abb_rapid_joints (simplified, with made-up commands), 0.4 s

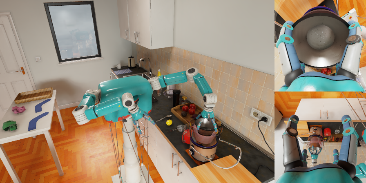R joints 90 39 -58 96 103 -80 -57, 433 -6 394, 1 43 -90, -70 65 31, 126, tips 0 -73 123, 72 0 123, 0 72 123, -72 0 123. L joints 99 75 -108 82 -66 74 -62, 503 441 286, 0 -1 -100, 17 -99 1, 126, tips 0 80 118, 79 0 119, 0 -81 118, -82 0 117. Torso joints 612. Base. Camera 1272 -329 1046, -85 30 -43, 35 93 -6
T_ROB_R: MoveAbsJ [89.5,39.0,-57.9,96.1,103.1,-79.9,-57.1], v10, fine, tool0;
T_ROB_R: g_MoveTo 126.1;
T_ROB_R: Set_thumb [0.0,-72.6,123.2];
T_ROB_R: Set_index [72.4,0.0,123.3];
T_ROB_R: Set_middle [0.0,72.4,123.3];
T_ROB_R: Set_ring [-72.4,0.0,123.3];
T_ROB_L: MoveAbsJ [99.3,75.3,-108.2,81.7,-66.4,74.4,-61.7], v10, fine, tool0;
T_ROB_L: g_MoveTo 126.1;
T_ROB_L: Set_thumb [0.0,80.3,117.7];
T_ROB_L: Set_index [79.4,0.0,118.5];
T_ROB_L: Set_middle [0.0,-80.7,117.8];
T_ROB_L: Set_ring [-82.3,0.0,116.6];
Set_torso [611.9];
Set_base [0.0,0.0,0.0];

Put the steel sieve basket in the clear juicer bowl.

T_ROB_R: MoveAbsJ [89.5,39.1,-57.9,96.1,103.1,-79.9,-57.1], v10, fine, tool0;
T_ROB_L: MoveAbsJ [98.5,74.6,-110.0,82.0,-66.2,71.6,-61.7], v50, fine, tool0;
T_ROB_L: Set_thumb [-1.0,62.5,124.8];
T_ROB_L: Set_index [50.4,3.0,127.5];
T_ROB_L: Set_middle [-4.0,-49.7,126.8];
T_ROB_L: Set_ring [-53.3,3.0,126.6];
Set_base [0.2,0.0,0.0];
